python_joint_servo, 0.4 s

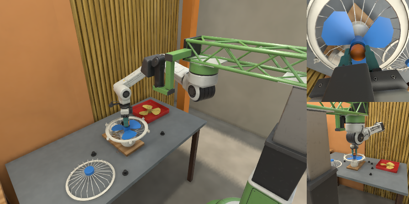R joints 20 100 -110 102 -85 68 29, 719 214 194, 1 0 -100, -77 64 0, 36. Torso joints 448. Base. Camera -91 765 873, 62 -62 -48, -71 -71 -1
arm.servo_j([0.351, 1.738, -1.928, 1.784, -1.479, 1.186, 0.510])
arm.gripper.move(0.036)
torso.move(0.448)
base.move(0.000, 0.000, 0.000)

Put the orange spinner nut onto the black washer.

arm.servo_j([0.342, 1.761, -1.959, 1.777, -1.450, 1.157, 1.376])
arm.gripper.move(0.026)
